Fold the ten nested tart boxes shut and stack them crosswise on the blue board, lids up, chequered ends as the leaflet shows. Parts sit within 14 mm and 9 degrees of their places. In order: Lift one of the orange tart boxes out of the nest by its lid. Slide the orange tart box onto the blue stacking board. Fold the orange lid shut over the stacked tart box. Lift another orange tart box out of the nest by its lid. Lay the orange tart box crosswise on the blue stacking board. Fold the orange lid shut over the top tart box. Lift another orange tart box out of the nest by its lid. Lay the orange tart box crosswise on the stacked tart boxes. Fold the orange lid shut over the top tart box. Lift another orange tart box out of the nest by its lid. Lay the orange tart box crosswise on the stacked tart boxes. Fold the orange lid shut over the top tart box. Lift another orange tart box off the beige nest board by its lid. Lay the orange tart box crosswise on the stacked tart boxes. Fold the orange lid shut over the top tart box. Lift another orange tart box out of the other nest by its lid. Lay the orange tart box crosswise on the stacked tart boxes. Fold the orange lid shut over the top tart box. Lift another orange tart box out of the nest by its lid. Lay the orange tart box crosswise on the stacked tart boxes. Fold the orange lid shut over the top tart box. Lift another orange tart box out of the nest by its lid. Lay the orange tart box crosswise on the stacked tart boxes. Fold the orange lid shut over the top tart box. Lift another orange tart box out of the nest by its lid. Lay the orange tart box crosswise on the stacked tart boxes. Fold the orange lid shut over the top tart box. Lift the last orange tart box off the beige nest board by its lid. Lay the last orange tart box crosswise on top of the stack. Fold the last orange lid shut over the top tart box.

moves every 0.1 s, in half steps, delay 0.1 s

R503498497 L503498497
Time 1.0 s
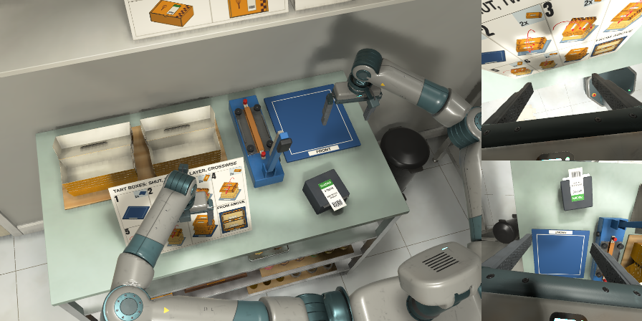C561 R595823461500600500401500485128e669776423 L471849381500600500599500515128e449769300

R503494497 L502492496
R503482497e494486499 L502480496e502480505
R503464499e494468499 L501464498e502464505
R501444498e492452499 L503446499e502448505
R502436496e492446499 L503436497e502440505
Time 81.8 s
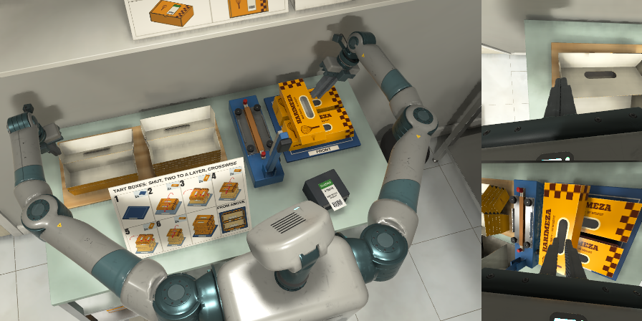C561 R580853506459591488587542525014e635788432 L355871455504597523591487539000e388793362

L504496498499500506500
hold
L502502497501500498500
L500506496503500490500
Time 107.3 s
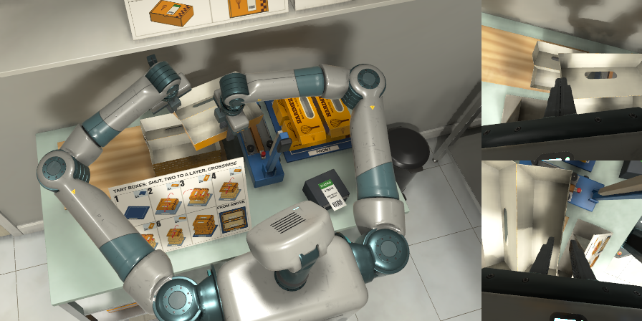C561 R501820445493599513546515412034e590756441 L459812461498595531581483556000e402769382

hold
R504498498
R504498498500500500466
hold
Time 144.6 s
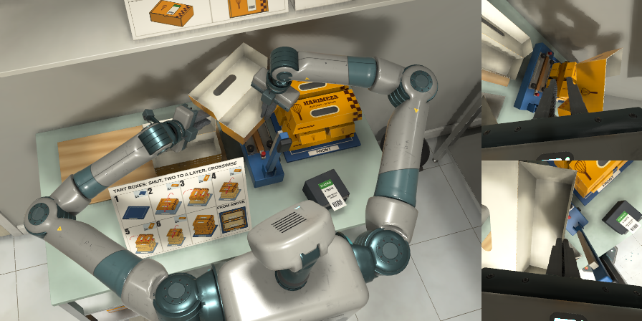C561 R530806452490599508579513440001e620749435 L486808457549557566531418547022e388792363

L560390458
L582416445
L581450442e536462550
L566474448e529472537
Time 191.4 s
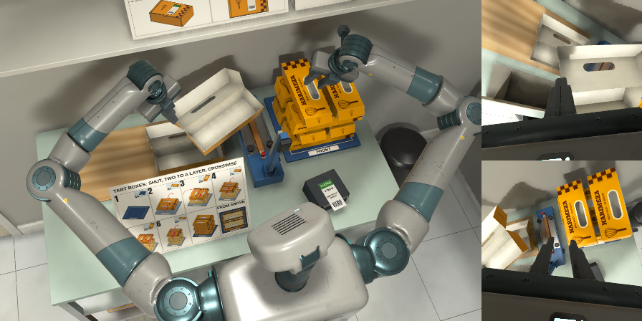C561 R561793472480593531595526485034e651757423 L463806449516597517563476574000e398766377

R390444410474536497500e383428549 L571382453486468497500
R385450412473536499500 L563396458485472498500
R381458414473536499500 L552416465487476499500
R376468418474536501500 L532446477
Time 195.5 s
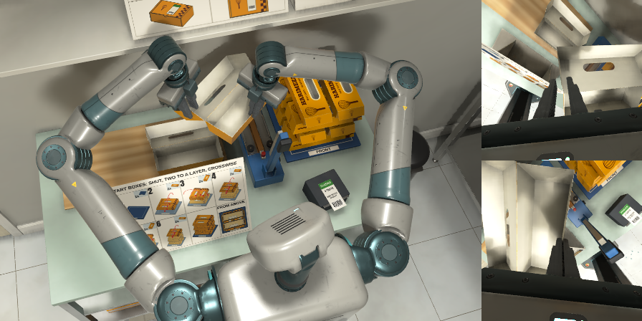C561 R520794446490599509580513442001e609746437 L475785441515598510547484587022e406752383

L466500455511500493500e440504443
L464522450520502489500
L475542463530502483500
L489554480537504480500
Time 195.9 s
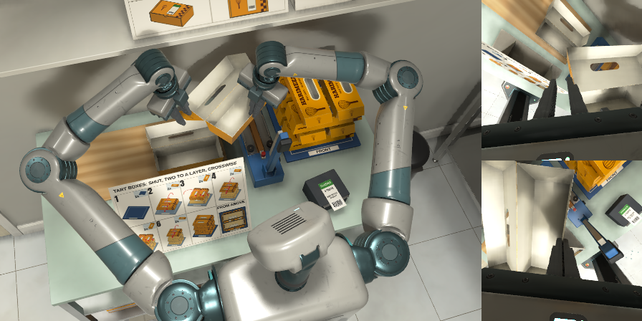C561 R520794446490599509580513442001e609746437 L470787434520596520546473585022e395755372

L502560497541504477500
L508560502543506476500
L511558504543506476500
L510556503543506476500
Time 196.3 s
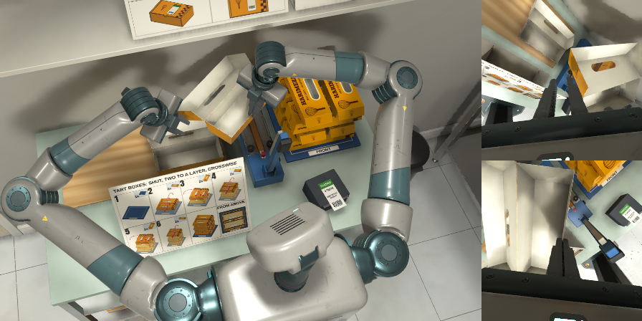C561 R520794446490599509580513442001e609746437 L470797435532586540543449574022e384768360

L511556501543504476500
L511556504544504475500
L523556513544506475500
L537552528542506478500
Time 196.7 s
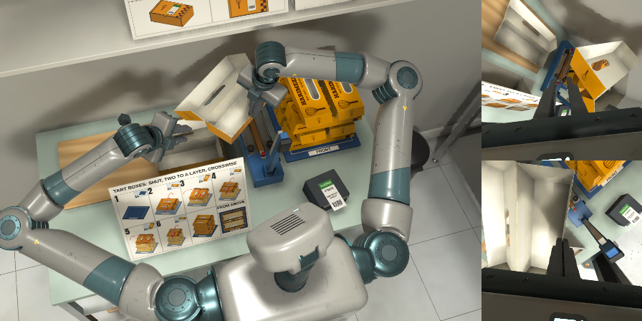C561 R520794446490599509580513442001e609746437 L472807436544568558536427558022e378783347

L558534551530504483500
L569510573519502490500e535542564
L539468582
L495432573503500499500
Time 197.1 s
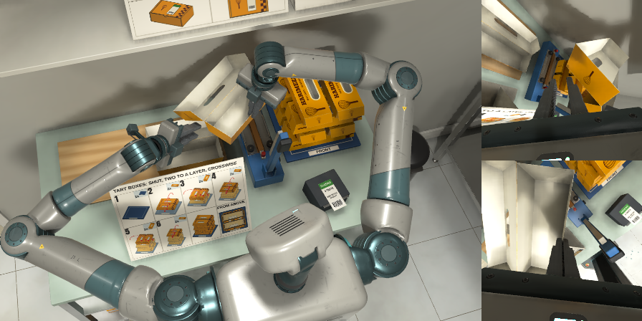C561 R520794446491599509580513442001e609746437 L480810446550556566532418547022e381791352

L469396551
L471372527
L497364498
L527368476e513426533
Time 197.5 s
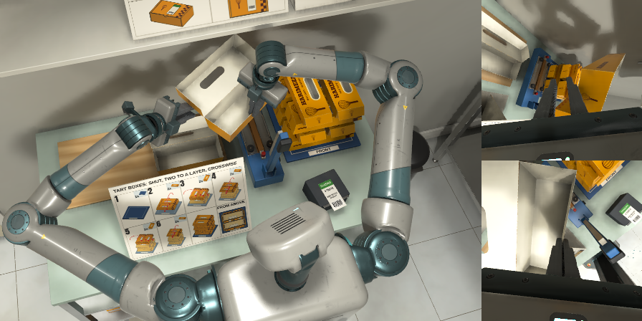C561 R520794447490599509579513440001e610746437 L476793452550556566532417546022e382782355

L561392457e523430541
L583418443
L582450441
L568474449
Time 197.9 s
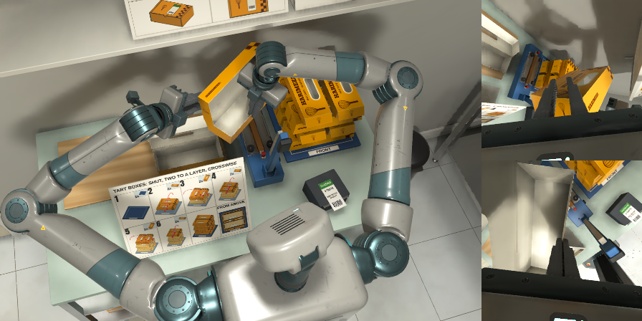C561 R520794446490599509580513441001e609746437 L486778445549556566532417546022e385772361

L543490465
R499498497500500500500
hold
hold
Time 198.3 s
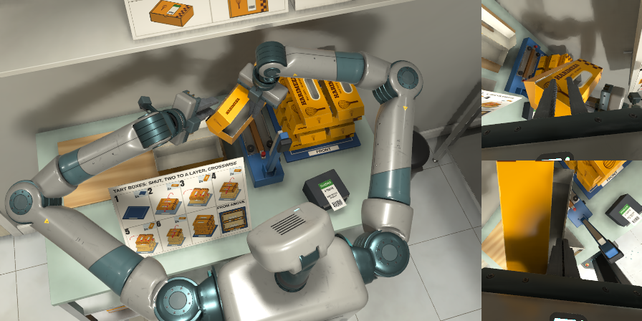C561 R520794446490599508581513443001e609746437 L491777441549556567532417547022e387770364

hold
L489490482
R503500502500504500500 L469482469
R516506516500508500500 L440472452
R533514530502514501500 L417472444500502500500
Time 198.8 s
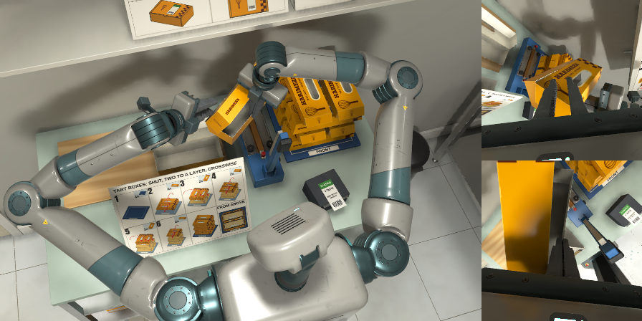C561 R520795447490599508581513442001e610746437 L489776439549556566532417546022e384770359

R556526550502520504500 L411502463494506503500
R575534566505524507500 L420544491486512508500
R592542582507528508500 L432584523480518514500
R599546588507530508500e589538481 L444606542478520518500e498536499
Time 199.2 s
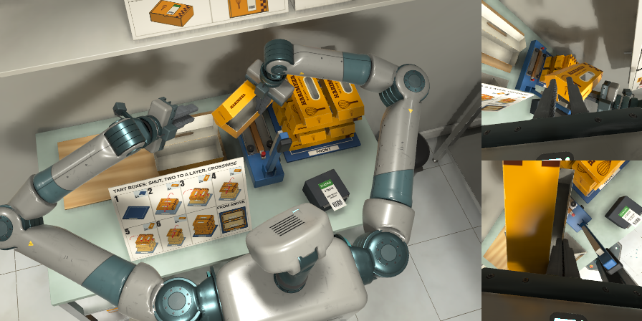C561 R528799455489599511574516434001e620751436 L475777434550560562535420548022e378773348

R601548589508530507500 L447616548478520518500e507534516
R600546587508530507500 L447620548478520518500
R599544586510530506500 L446618547480518519500
R600544587509530505500 L444618546481518521500
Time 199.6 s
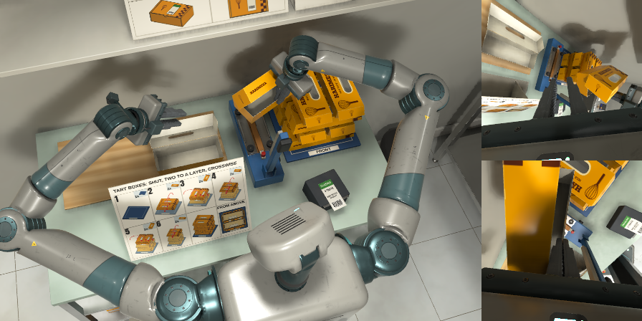C561 R544807470487598516561521423001e634757432 L466796442551571548548430553022e379778350

R600544587510530506500 L446618547481520521500
R601546589509530505500 L445618549481520521500
R601546589510530506500 L445620549481520521500
R599546589510530506500e541530480 L443618548483518522500e538524558
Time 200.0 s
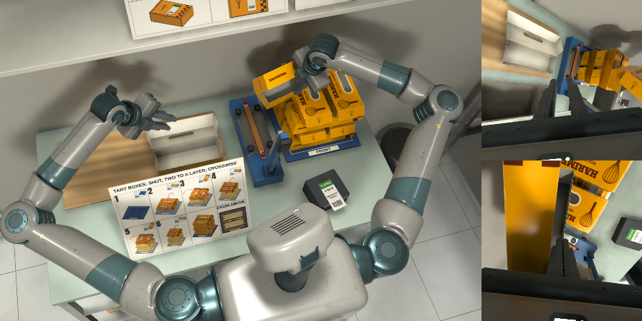C561 R560814484487596523546526415001e644764428 L456815450547581534562442553022e383784358

R598544586511530504500 L443618548483518525500e542520563
R594542581510530503500 L443616548485518526500e545520562
R582534570508526502500 L441616547485520526500e553524569
R565526555508520502500 L440616549486520524500e558524572
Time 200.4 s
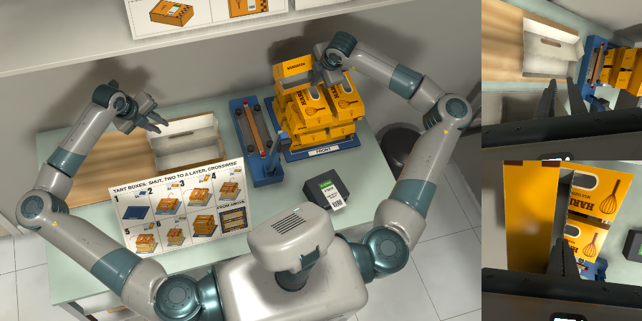C561 R575822499489595530531532410001e649768425 L447835458539590521574456551022e390787367

R541516533 L439616551486520524500
L439614551488518525500
L440614549490518526500
L443608548490518526500
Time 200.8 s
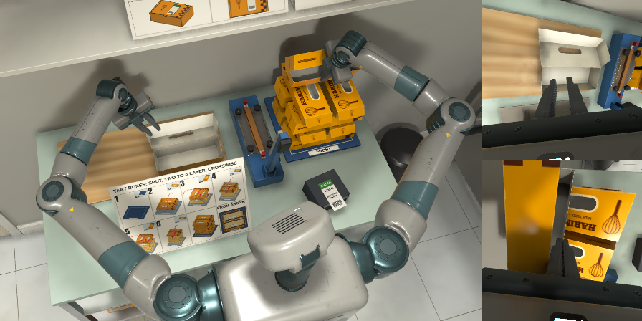C561 R582825505490594533525534409001e651769424 L438854467530595509584469545022e400792378

R499496497 L450592540492516523500
L461570533494512519500
L476542518
L486520508
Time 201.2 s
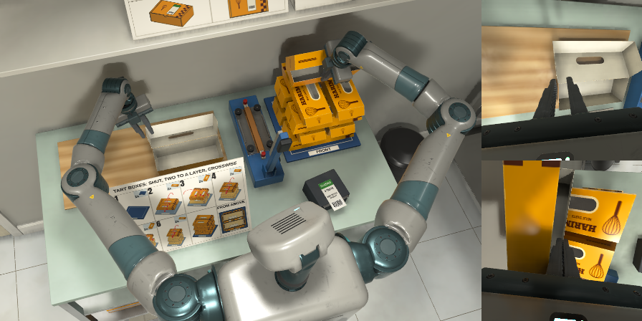C561 R582825505491594533525534409001e651769424 L430869474519598502591481538022e411795387

hold
L497500498501500503500
hold
hold
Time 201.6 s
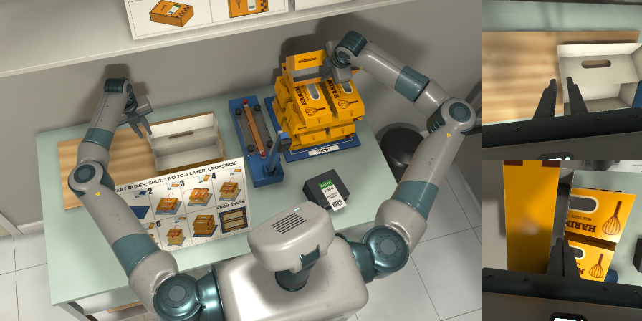C561 R582825505491594533525534409001e651769424 L429870474517599502591484538022e412795388

hold
hold
hold
R496494495
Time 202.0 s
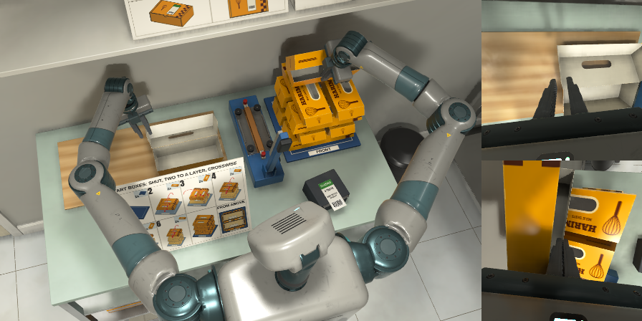C561 R582825505491594533525534409001e651769424 L429870475517599501591484538022e412795388

hold
hold
hold
hold
R496498507492500498500 L505512496506500501500
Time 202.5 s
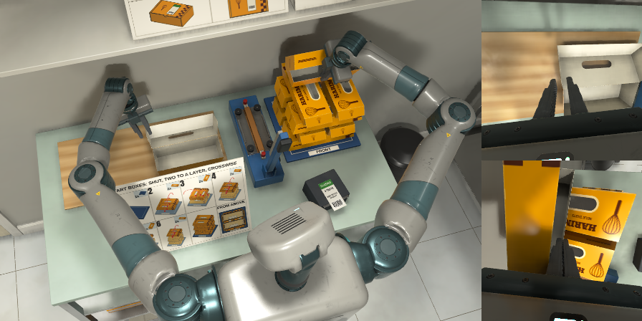C561 R582825505491594533525534409001e651769424 L429870475517599501591484538022e412795388

R496500516485500494500 L507528495511500504500
R492500526475500491500 L507538495
R490500529471500490500 L504536498
R491504525474500492500 L503524499
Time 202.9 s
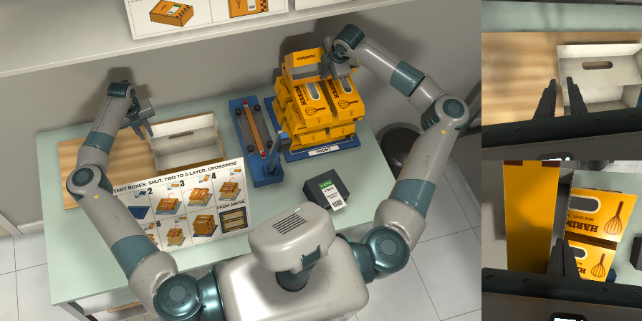C561 R581825508494597524526525407001e642767430 L430875474515599506592484537022e409798386

R493510517482500495500 Le511500509
R499510506
R501504498497500498513 L500496496502500501478
R502500492
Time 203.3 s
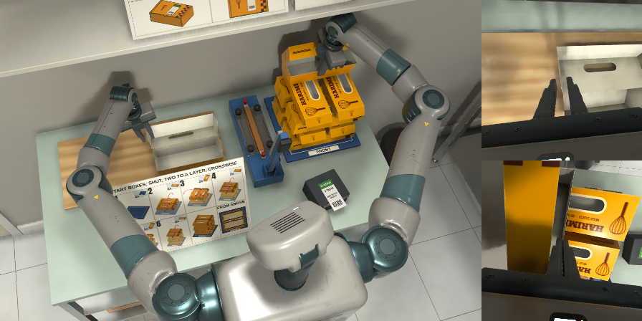C561 R580827511496599514526515405001e635767433 L430877475515599506592484537017e409798386

R501500489
R501500489
R501498494502500501500 L501498498
R501492494508500502500 L501498498501500498500
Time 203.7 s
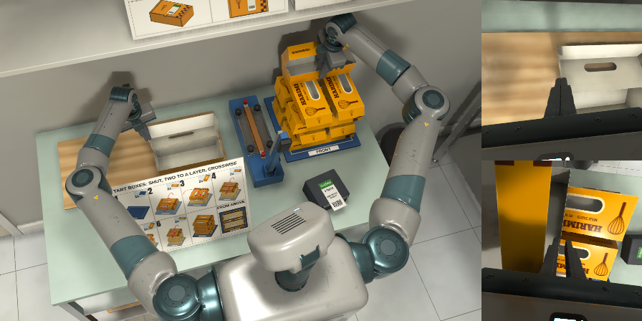C561 R580827510497599514526514405014e636767433 L430877475514599507592484537000e409798385

R500486496516500504500 L502494497502500497500
R501478494528500507500 L500484496
R501472494536500509500 L500468496
R500468491543500513500 L504446498
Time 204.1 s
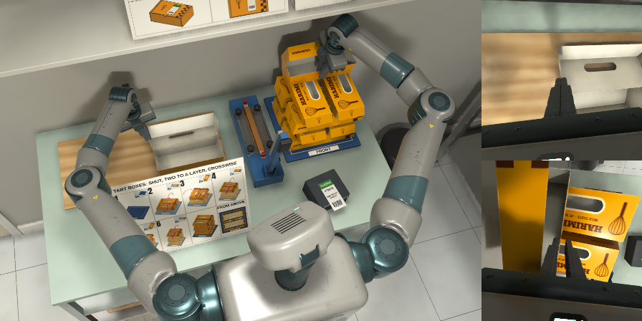C561 R580825510494597524526524407014e643768429 L430876475516598507591483537000e408797385

R503466490545500514500 L507432499
R505466487545500514500 L510436499
R508466486545500514500 L510452499
R507466483548500513500
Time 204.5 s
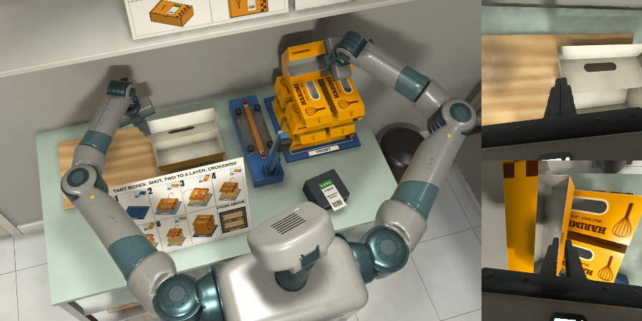C561 R581820508488588547523548416014e656770421 L431867475516598508591483537000e407793385

R508464482548498513500e565520447
R509464480548498513500e560518447 L501494498
R509460480545498514500 L499496497
R508444482543498513500
